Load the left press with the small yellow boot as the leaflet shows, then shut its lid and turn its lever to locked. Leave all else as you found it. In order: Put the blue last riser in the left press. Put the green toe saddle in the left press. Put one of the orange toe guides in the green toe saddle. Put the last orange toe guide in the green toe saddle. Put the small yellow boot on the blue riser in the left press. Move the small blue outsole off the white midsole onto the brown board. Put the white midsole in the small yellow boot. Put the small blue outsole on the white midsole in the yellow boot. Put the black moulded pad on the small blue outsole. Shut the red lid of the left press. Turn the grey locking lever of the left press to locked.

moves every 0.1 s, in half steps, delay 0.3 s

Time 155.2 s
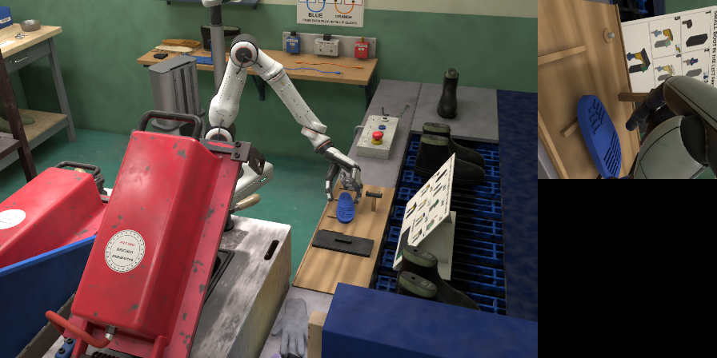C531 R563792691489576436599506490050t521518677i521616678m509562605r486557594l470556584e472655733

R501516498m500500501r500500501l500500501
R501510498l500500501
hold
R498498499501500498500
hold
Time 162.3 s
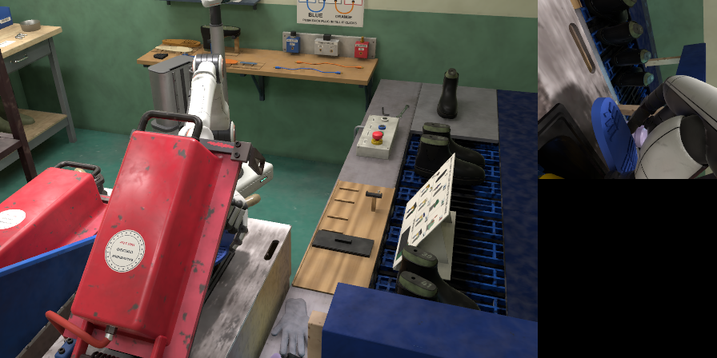C531 R459732552474579444595509469040t522525677i521609678m509564589r486561579l469560572e444658696

R469498481491500498500
R484498491
R493498499497500500500
hold
hold
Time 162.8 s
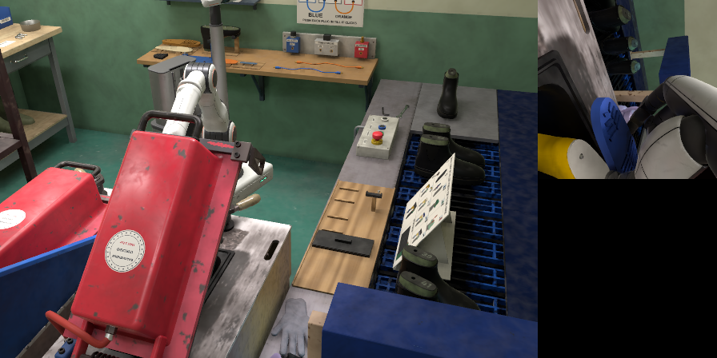C531 R443733540481575436596499471040t522525677i521609678m509564589r486561579l469560572e437663688

R502496501
hold
R499498502
R496502499
R488506492
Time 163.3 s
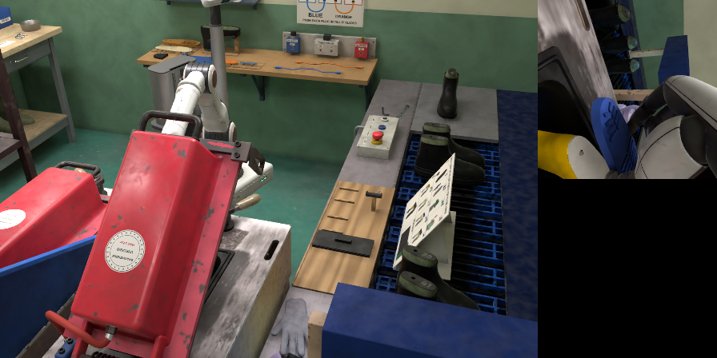C531 R443733539481574435596499471040t522525677i521609678m509564589r486561579l469560572e437663688

R476512485501500498500
R469518478
R466526475501500498500
R470526477
R480522483500502500500
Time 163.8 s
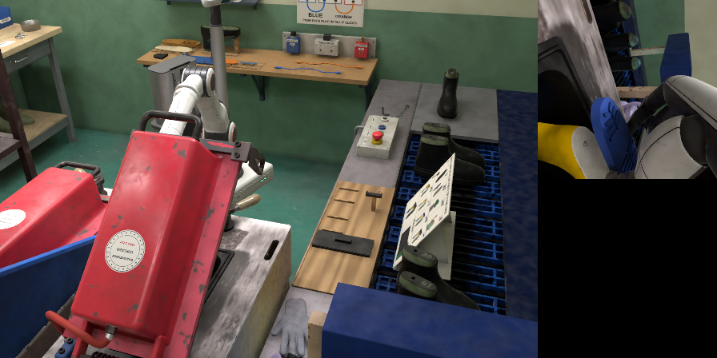C531 R439735536481575436596499471040t522525677i521609678m509564589r486561579l469560572e436665685

R491518492
R498512499
R500510503
R500508503
R500506503
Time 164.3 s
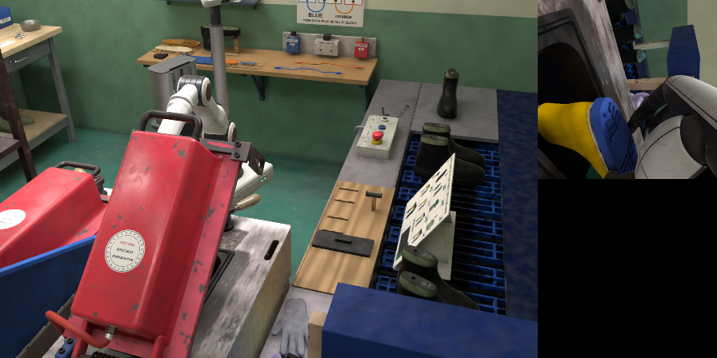C531 R434742531481575437595499470040t522525677i521609678m509564589r486561579l469560572e433671678

R500506503
R500506503
hold
hold
R500498503t502510499i501490499
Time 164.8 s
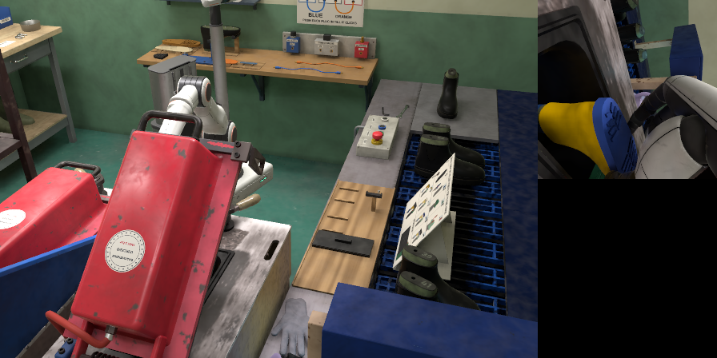C531 R434744531481575437595499470040t521525677i521609678m509564589r486561579l469560572e433671678

Rt501504500i501496500
Rt500499500i500501500
R500498503i500501500
R502492507t500499500i500502500
R504484514t500498500i500502500
R507470525499498502500t500495500i500504500m500500501r500500501l500500501
R511460533497498503500t500494500i500504500m500499507r500499502l500499502
R513460540m500497510r500497509l501497507
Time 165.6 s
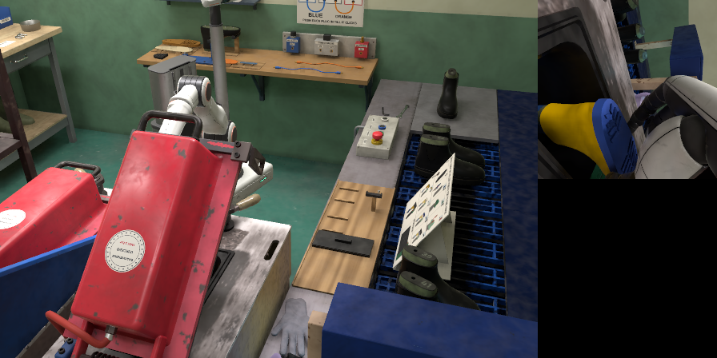C531 R434744532481575437595499470042t521523677i521611678m509564589r486561579l469560572e433671678

R513464540498498499500m500498511r500498506l502495507
R511472530m500500508r500498509l501498507
R505482518m500501506r500499507l500500504
R503492508r500498505l500501504
Rr500500503
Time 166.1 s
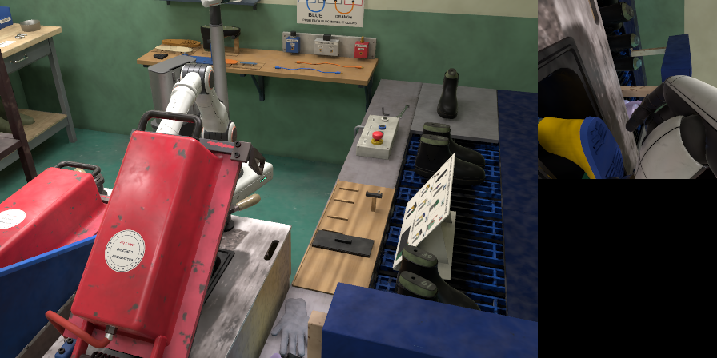C531 R437735541482573435596498472049t521517677i521615678m509561601r486558587l470555579e435664687

Rr500500501
Rl501499501
hold
hold
R502496504
R503496505
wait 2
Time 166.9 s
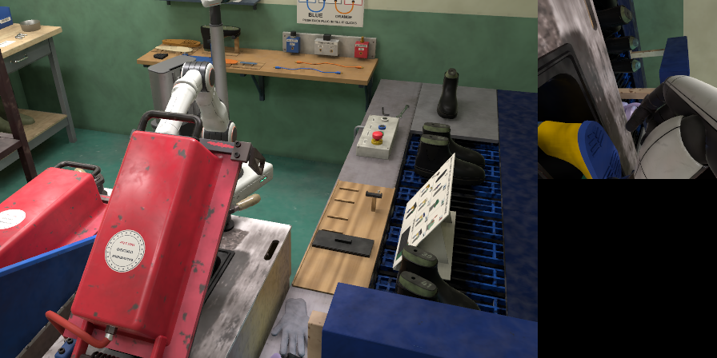C531 R437733542482574435596499472050t521517677i521615678m509562605r486557594l470555584e435662689

R500498503
hold
R505498504t500506500i500494500
R513496509503502503500t500511500i500489500
R528494517505504507500t500512500i500488500
R548492524508506509500t500511500i500489500
R567492532511510512500t500503500i500494500
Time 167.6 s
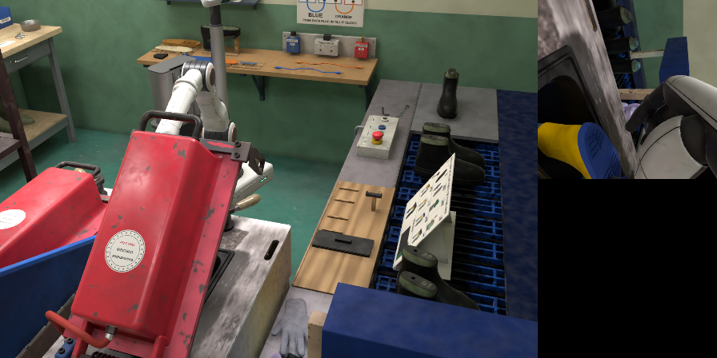C531 R438733543482574435596499472046t521520677i521612678m509562605r486557594l470555584e435662690

R585490537514514515500t500503500i500496500
R599492541515516513500t500500499
R605496541515518510500t501505499i501494499m500500499r500500499l500501499
R606500540515520508500t500502500i500499500m500500501r499500500l500500501
R605504538514520505500i500497499m500500501l500500501
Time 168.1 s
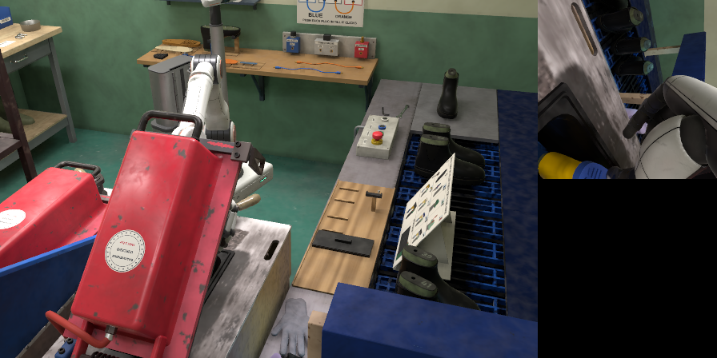C531 R454732551469577445592512464029t521531677i521600678m509562605r486557594l470555584e442659696

R605508538513522503500t500505499i500495499m500500498r500500498l500500498
R601512540513526503500t500501500i499501500m500500501r501500500l501500500
R599516544512530505500m500500501
R597518547509532505500r500500501
R594524550506534505500i500501500l500500501
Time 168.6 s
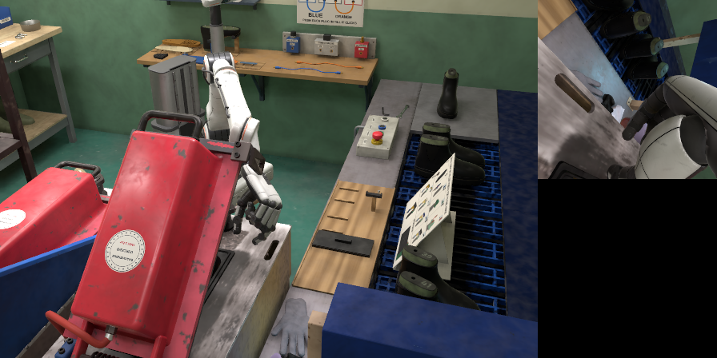C531 R482734562455581463583523449021t521536676i522595677m509562604r486557593l469556583e453658698

R590526552503534505500
R589530556500536506500
R583532557499536507500
R578534557496536507500
R573538559493536508500
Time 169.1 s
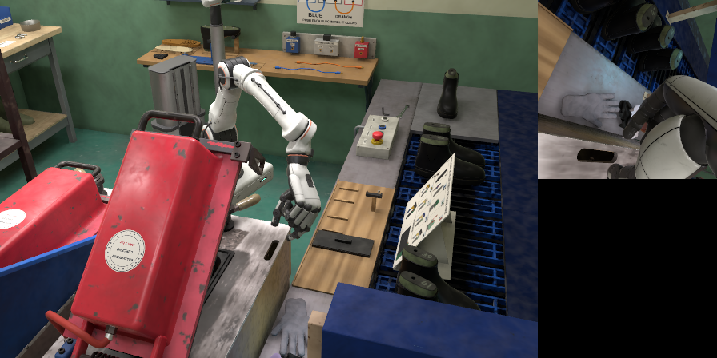C531 R505740575443581483564530430024t521535676i522599678m509562606r486557594l470555585e466662695

R570540563491536508500
R567544563491536508500
R564548566489534506500
R561554570488534508500
R557556571486534509500
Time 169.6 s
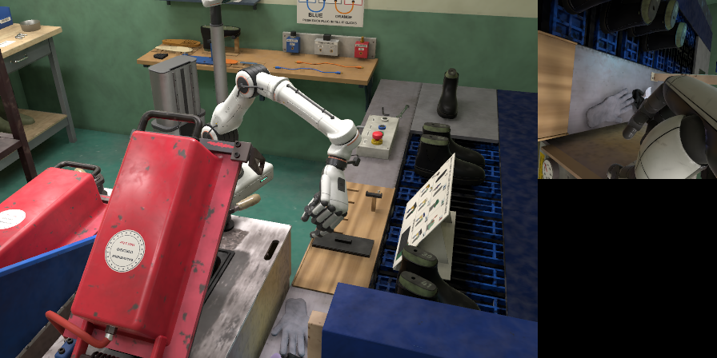C531 R527750594435576502531528409024t521535676i522599678m509562606r486557594l470555585e481669693

R553560573485532508500
R552562574485532505500
R549564575485532505500
R545564573488530505500
R542564574488528505500
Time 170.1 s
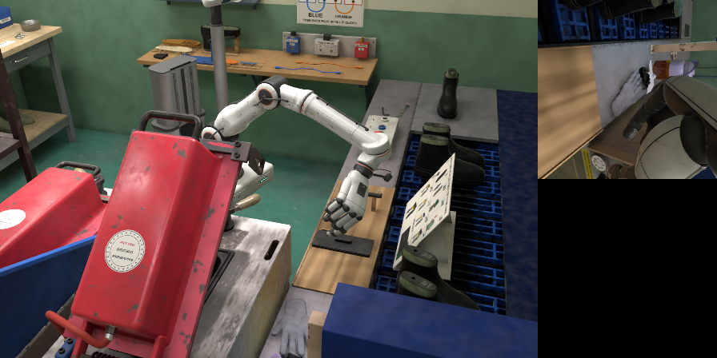C531 R542764611433574511502517401024t521535676i522599678m509562606r486557594l470555585e498680694

R536556566487526502500
R529548555492522501500
R520534538496516499500
R510524525498510499500
R504512514
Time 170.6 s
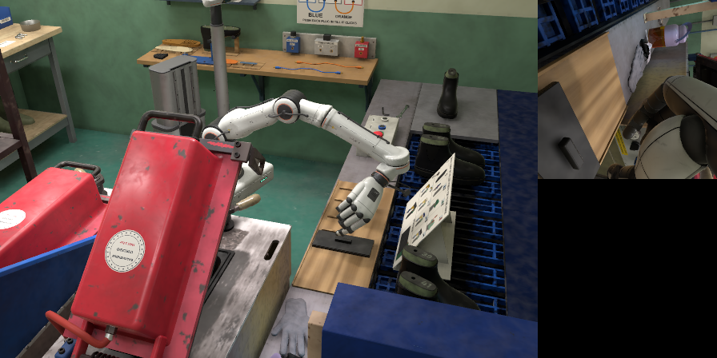C531 R555781633436574518473500404024t521535676i522599678m509562606r486557594l470555585e513696698

hold
hold
hold
R498498499500502500500
R498500499t500503500i500498500
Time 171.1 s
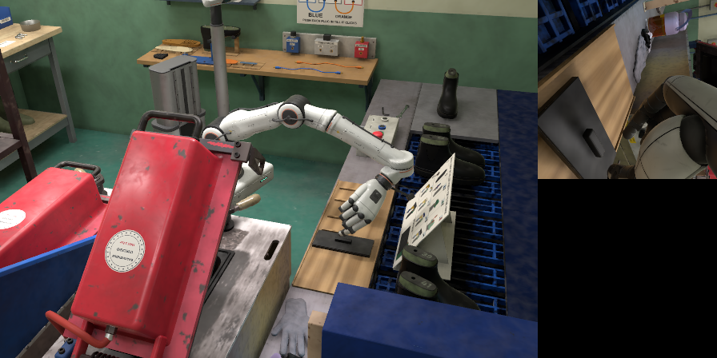C531 R558786638437575520467498406024t521535676i522599678m509562606r486557594l470555585e516701699

R496504499t500505500i500496500
R494510498
R495522496t500504500i500496500
R497534495t500504500i500496500
R497540495i500496500
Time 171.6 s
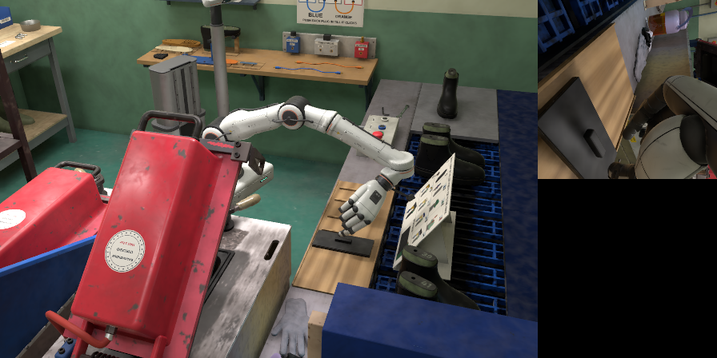C531 R558787638437575521466498406020t521538676i522597678m509562606r486557594l470555585e517702698

R497538497t500504500i500496500
R497528500t500503500i500495500
R497516500t500504500i500495500
Rt500504500i500495500
Rt501504500i500495500
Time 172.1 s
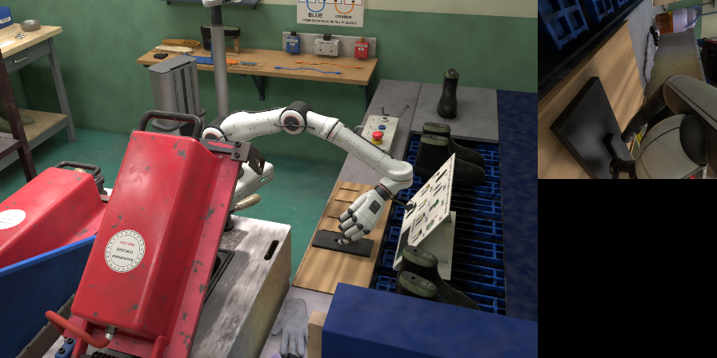C531 R557796637437575521466498406012t522543676i522591678m509562606r486557594l470555585e518707697

Rt501505500i500494500
Rt501506500i501493500
R496504502501502498500t501501500i501492500
Ri501490499
Ri502488498
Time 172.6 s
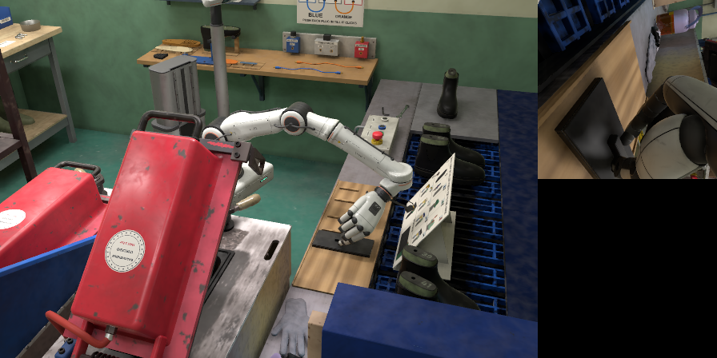C531 R558797636437575521466498406006t520546677i522587679m509562606r486557594l470555585e519707697

Rt501506498i501491497
Rt502512497i503486495m500500497r500501498l500501497
R496504505t502518495i503481493m500499495r500500496l501500496
Rt502519495i503481494r500500496l501501496
Rm500500495r500500496l501501496
Ri503483494m500500495r500500496l501501496
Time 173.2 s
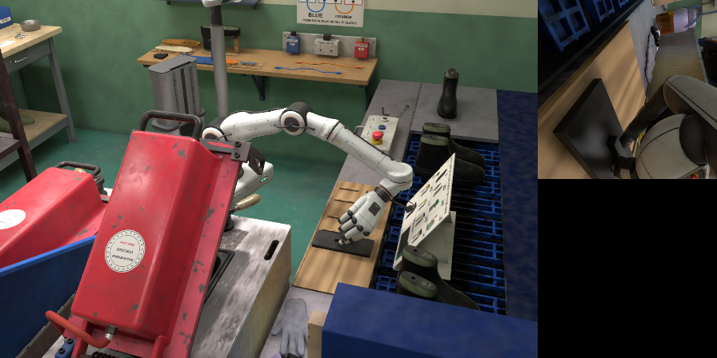C531 R557797636437575521466498406004t521546677i522582679m509562605r486557593l470556584e518707697

Rr500500496
Rm500500496r500501496l500501497
R497502503m500500496r499501496l500501497
R497494503
R496482502m500500496r499501496l500501497
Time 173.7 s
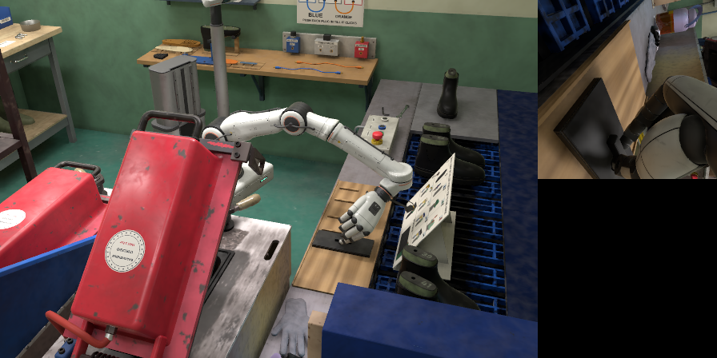C531 R558797636437575521466498406001t521548677i523580679m509561598r486557587l470557578e518707697

R496460499501498498500t501515496i502486495m500501496
R495440493503496500500t502516495i503484494r500502498l500501498
R491422479506486500500t502515496i502486495m500502498r500502499
R486414464510476498500t502516495i503484494m500502498r500502499
R481406455514472496500t502517495m500501499r499502499
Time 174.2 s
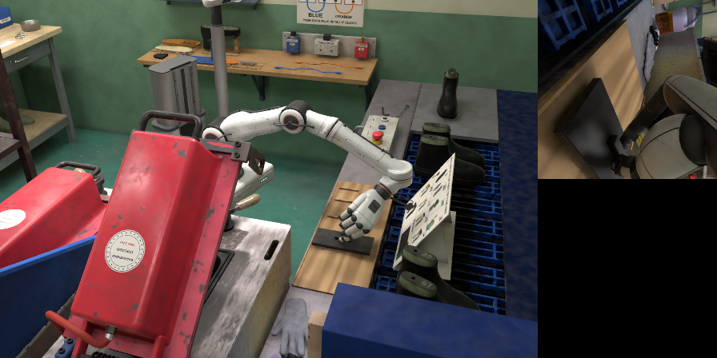C531 R557793636437575521466499406001t521548677i523580679m509562591r486558581l469559573e517705697

R480404453515468498500
R475406452514468496500
R471408454512468495500
R465408451512466495500
R463410452512466495500
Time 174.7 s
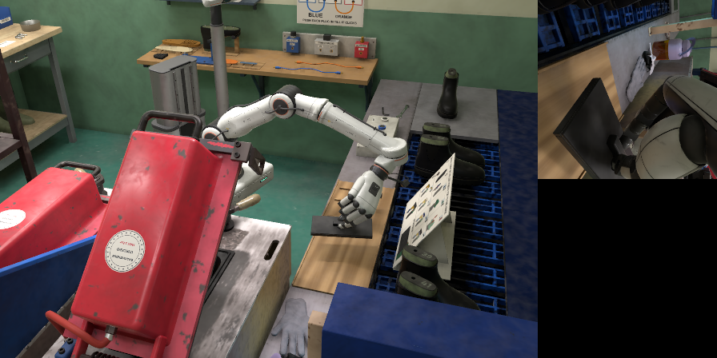C531 R554770626435574515487509401002t521548677i523580679m509564589r485561580l469559573e508689698

R456414451511466496500
R449420452511466496500
R442424454511464496500
R436428455511464496500
R430436455510466498500
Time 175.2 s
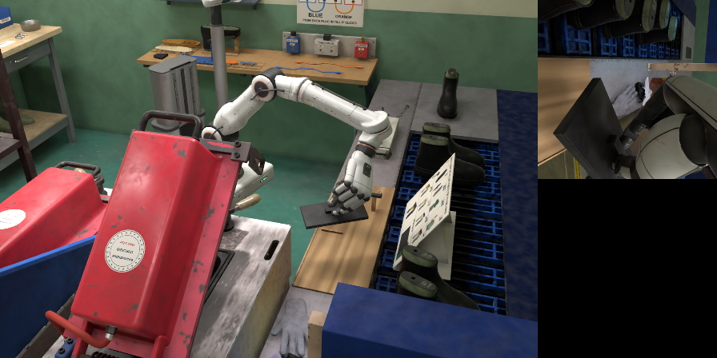C531 R545747613434575504519522404002t521548677i523580679m509564589r485561580l469559573e493674699

R426442454508466497500
R418448455508464497500
R412454455508464497500
R409464455505466497500
R406472455505468497500
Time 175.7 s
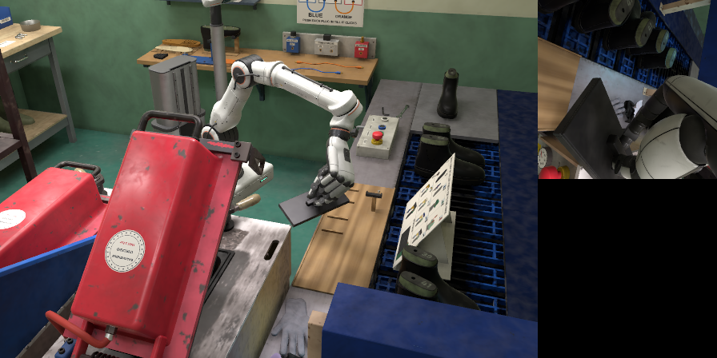C531 R528729599436576490549531419002t521548677i523580679m509564589r485561580l469559573e475662702

R401480456504468495500
R399488454501470496500
R401496456500474494500
R401500456498476493500
R399504454497478492500
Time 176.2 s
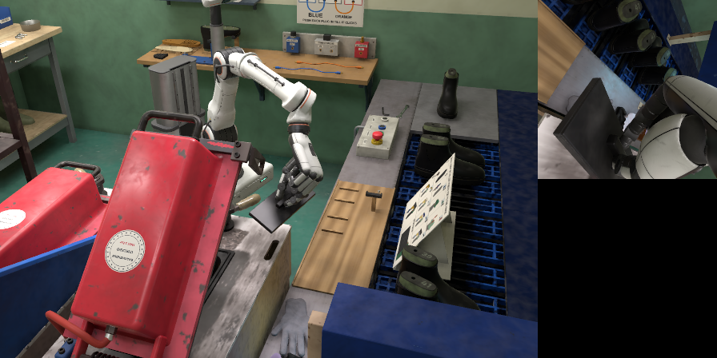C531 R504721585444579475574534441002t521548677i523580679m509564589r485561580l469559573e460656705

R400506453494480492500
R402510451491482489500
R405512451489484488500
R403510450488488489500
R406510450486490488500
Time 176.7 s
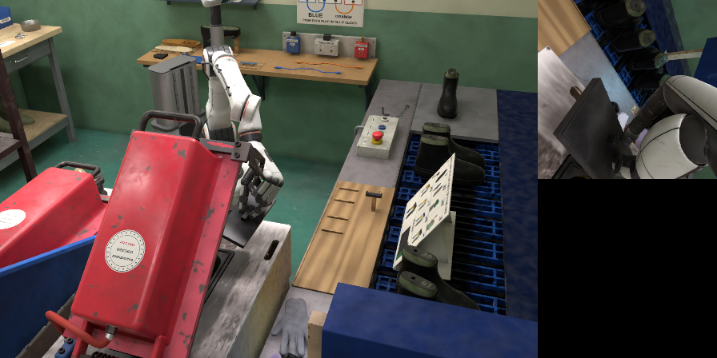C531 R478722571456581462587527459002t521548677i523580679m509564589r485561580l469559573e451655706

R409510450483490486500
R413506451481492486500t503517495
R428502458482494487500
R445498468484496488500
R463498478488498492500
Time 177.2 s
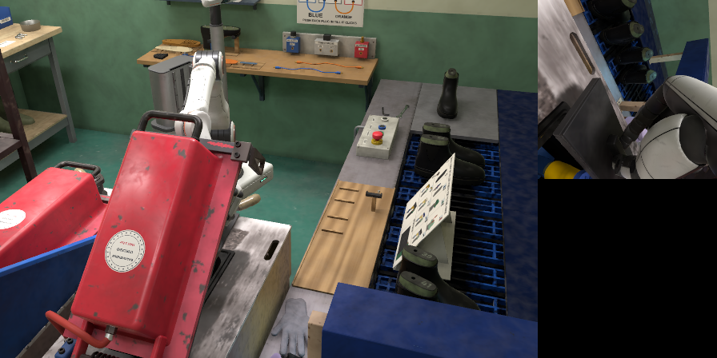C531 R453725556472581448594512468002t521548677i523580679m509564589r485561580l469559573e442657699

R478498489493500496500
R493496496496500499500
R499496502497500500500
hold
hold
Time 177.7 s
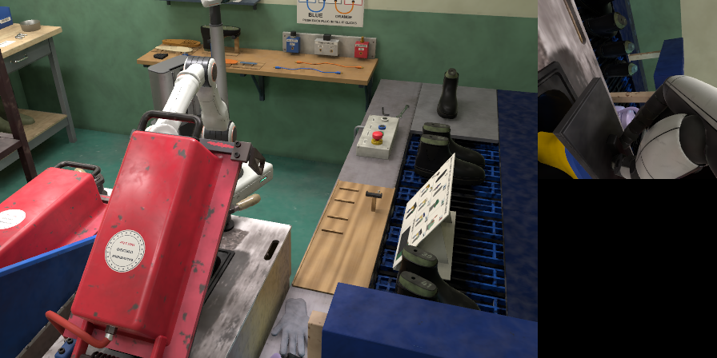C531 R440725547482576438595499470002t521548677i523580679m509564589r485561580l469559573e437660694

R500502497
R496508489
R491518474497502500500
R488526463
R484534454498502499500
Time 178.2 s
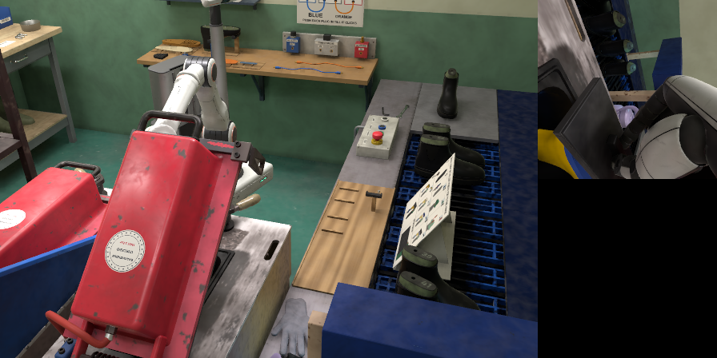C531 R439725546482575437595498470002t521548677i523580679m509564589r485561580l469559573e436660694

R483534453497504497500
R486526464
R491518476
R495510490
R498512499
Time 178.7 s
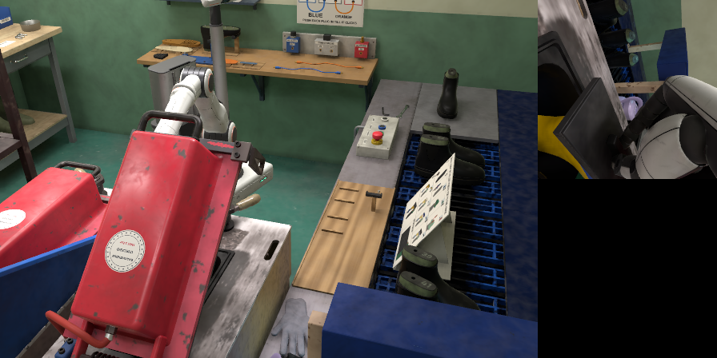C531 R436733535481575437595497468002t521548677i523580679m509564589r485561580l469559573e434666683

R500510503
R500510503499500502500
R500504503
hold
hold
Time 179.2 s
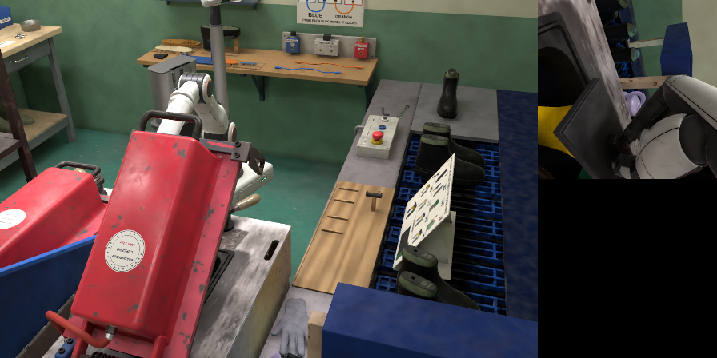C531 R435738532481575436595497468002t521548677i523580679m509564589r485561580l469559573e433669680

Rt502509498i501492498
R500500503t501500500i500499500
Rt500499500i500501500
Rt500498500i500501500
R502494507t500498500i500502500
R505486512t500497500i500503500
R509472524t500493500i498511499m500499506r500499502l501498503
R511460533502498501500t500489499i498515499r500497509l501497505
R513458540t500488499i498516499m500498511r500499507l501497508
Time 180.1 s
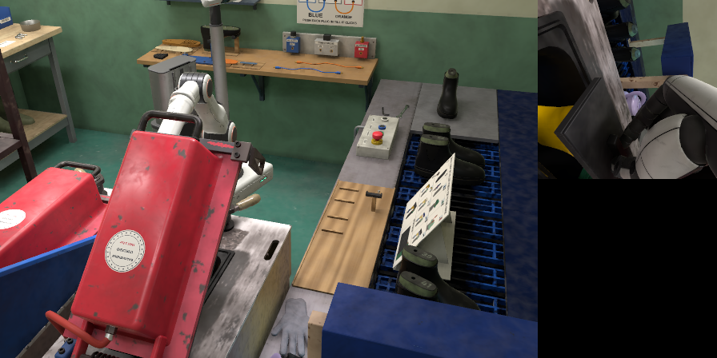C531 R435738532480574436595497468006t521546677i523582679m509564589r485561580l469559573e433668680

R513462540503496500500t500493500m499500506r500499504l500499505
R511472530i500504500m499502505r500500503
R505482518504498498500m500500503r500500503l501500502
R503492508m500500503r500500503l501500502
Rm500500503r500500503l501500502
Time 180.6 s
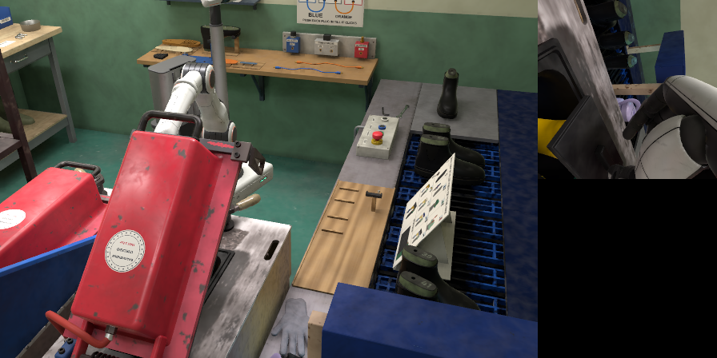C531 R437729540481574436595498469027t521533676i521599678m509562600r485559587l469556580e435663689

R500498503m500500503r500500503l501500503
hold
R499498504r500499502
R498494511
R496488520502502501500m500500501
R490480536502504501500
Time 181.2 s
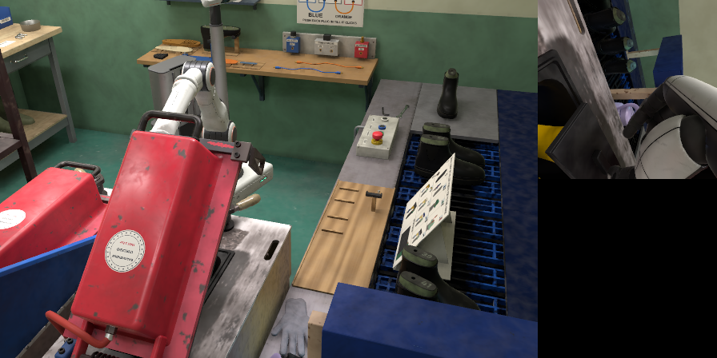C531 R438727542482576437595497470028t521532677i522601678m509562604r486558593l470556584e435662690

R481474552503506503500
R474466573504510501500
R472460587506514500500
R471454594507516498500
R468452594507518498500
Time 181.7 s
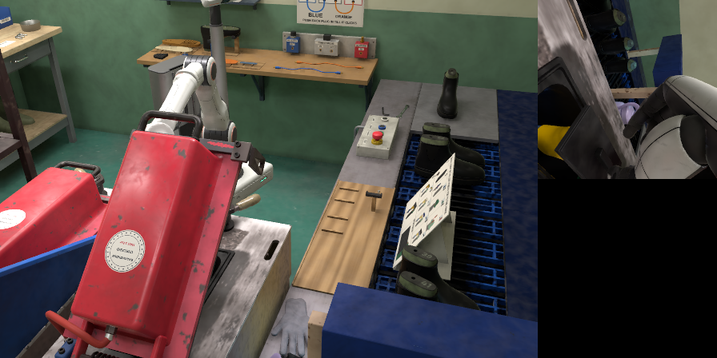C531 R435724550480576438595499468028t521532677i522601678m509562605r486557594l470556584e436658697

R467448593507522495500
R468442589505526494500
R467434583504530493500
R468428576502534491500
R472422566501536490500
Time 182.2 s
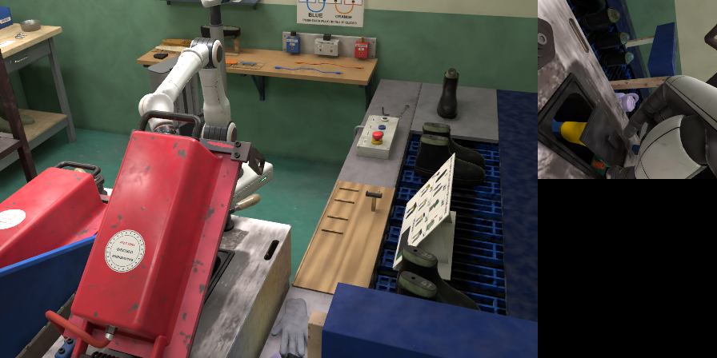C531 R427712574473579445588498453028t521532677i522601678m509562605r486557594l470556584e440651721

R477416554499536489500
R481414540496536486500
R486412528493536486500
R494412516491534486500
R502412507489534485500
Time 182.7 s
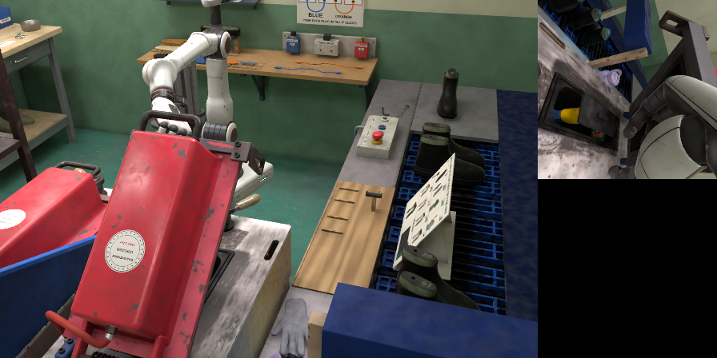C531 R418692593465581454570490429028t521532677i522600678m509562605r486557594l470556584e447651741

R508416499488532484500
R512420492485530484500
R519422482483528483500
R522424474482528481500
R527432466479526482500
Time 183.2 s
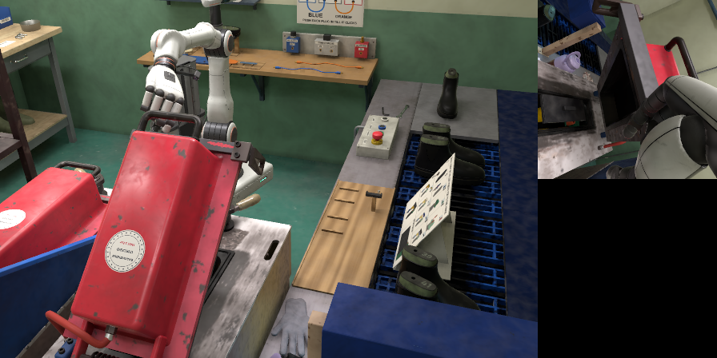C531 R417669597464583458541474413028t521532677i522600678m509562605r486557594l470556584e448652747

R531436461476524482500
R535440454475522483500
R539442446472520483500
R543448442469518484500
R545452439468516485500
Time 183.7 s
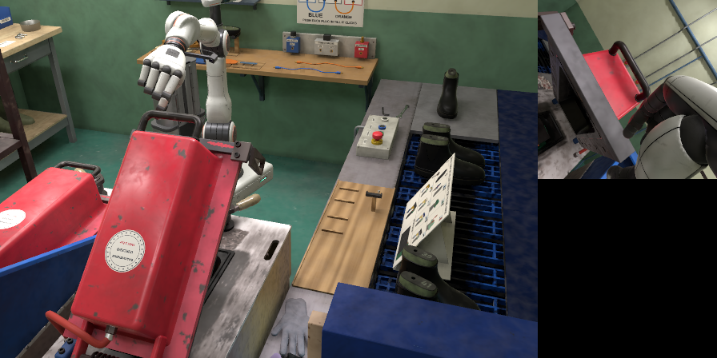C531 R422652591467583454515457411028t521532677i522600678m509562605r486557594l470556584e445651744

R548456433465512485500
R548460430464510487500
R545466427464506490500
R539476428464502493500
R518500434474500496500
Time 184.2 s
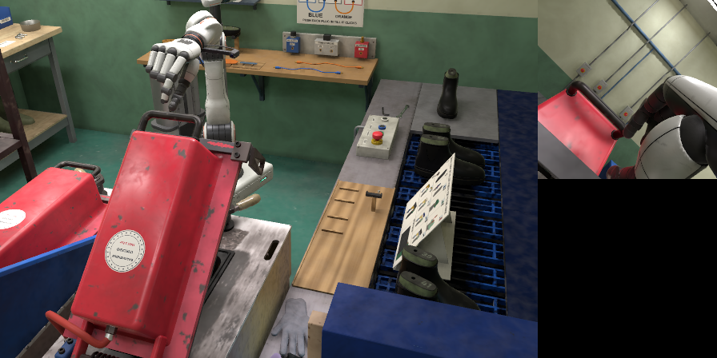C531 R435635573471573438489433427028t521532677i522600678m509562605r486557594l470556584e444651733

R499522441
R487534448494500500500
R483534456
R485524468
R490514481
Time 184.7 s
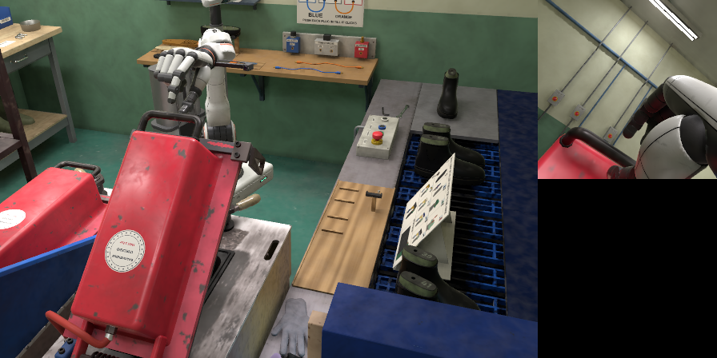C531 R442631554473559424482419444028t521532677i522600678m509562605r486557594l470556584e446651721

R495506493
hold
R500498503
hold
Rt501505499i500498500
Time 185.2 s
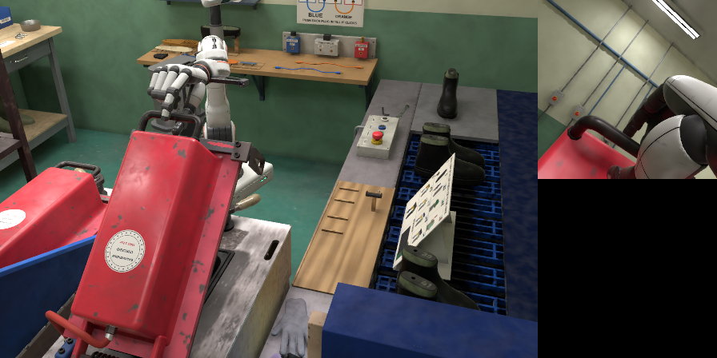C531 R439638545473558423482418445028t521532677i522600678m509562605r486557594l470556584e446652715

R502504504t501510499i500492500
R502510507501498498500t500513500i500489500
R505520512503498497500t500510500i500489500
R507528517505500497500i500492500
R510538528507500498500t500502499i500495499m500500499r500500499l500500499
R514548539508500497500t501507498i502487497m500500496r500500496l500500497
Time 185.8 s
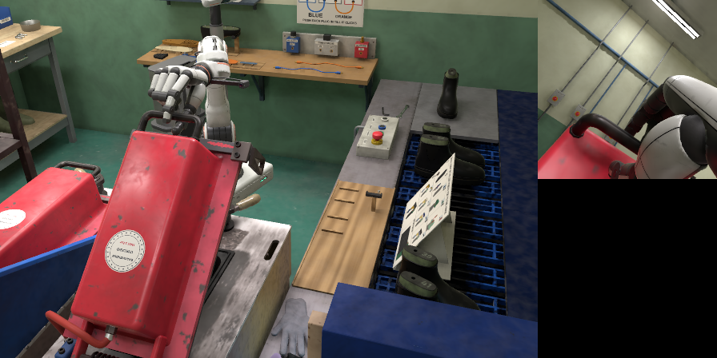C531 R440639546474558423482418445016t522541676i522594678m509562605r486557594l470556584e446652716

R518566550511500496500t501511496i503479494m500499495l501500496
R519574554514500496500t501511497i503480495m500500495r500500496l501501496
R521578555515500495500m500500495r500500496l501501496
R522580554515500495500m500500496r500501496
R522582554515500495500t500502500i501493498m500500496r500501496l501501497
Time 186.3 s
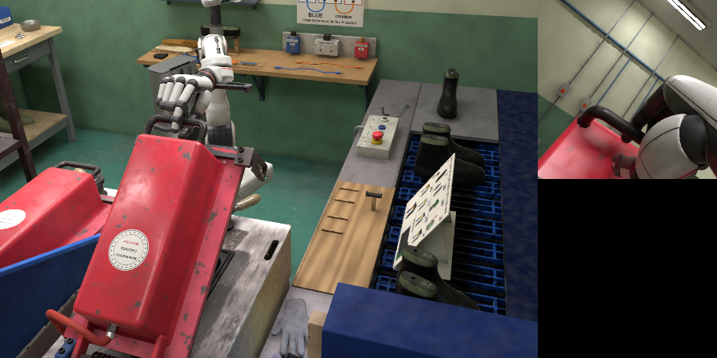C531 R443649554476563426480422441003t522552675i522590678m509562602r486557590l470556582e445651725

R519582551515500495500i501493498m500500496r500501496l500501497
R516584549517500496500t500502499i501492498m500500496r500501496l500501497
R514584544515500498500t500502499m500500496r500501496l500501497
R514582539514500496500i501493498m500500496r500501497l500501497
R514578536512500495500t500503500m500501497r499501497
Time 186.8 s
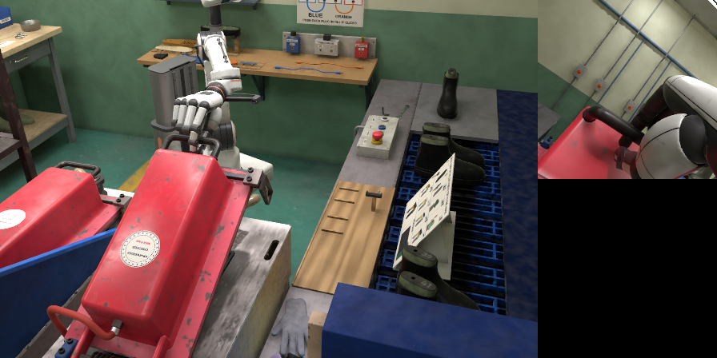C531 R448671569479572434476431432000t523559673i523579675m510562596r486558585l470558577e443651737

R512572529512500495500m500501497r499502498
R510566525511498496500
R509562521510498498500t500504499i501493498r500502499
R507558517510500498500t500503499i501494499
R505554515510500498500m499500500
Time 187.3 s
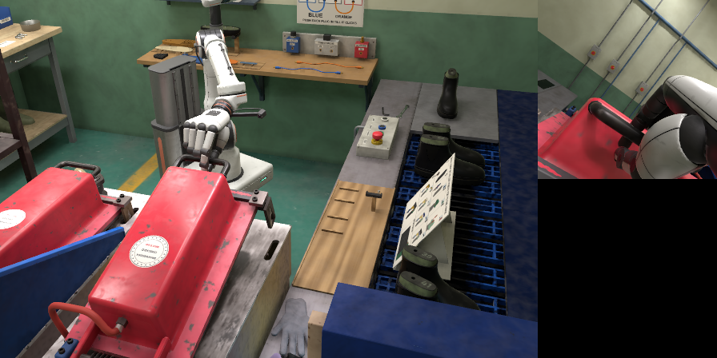C531 R451693580481580443474440425000t523559673i524577675m510563590r486560580l469559573e441651743

R505548512508500497500t499490503i499508503m499498515r500497510l501497509
R503540508507500498500i498510503m499498517
R502534507506500500500m499500517
R502532504504500498500i499502500m499501512r500500503
R500526503504500498500m500503512r500500503l500500503
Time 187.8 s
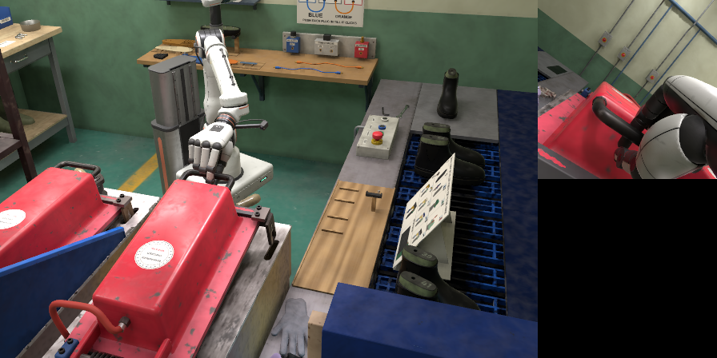C531 R453708585483584449473446420000t522558674i524577676m509563591r486560581l469558574e441651744

R500520503504500498500i500498499m500502509r500500503
R500518503i500499500m500501503r500500503
R500516503501500498500m500501496r500499502l501500501
R500518503m500500494
R502516504503500500500m500500494
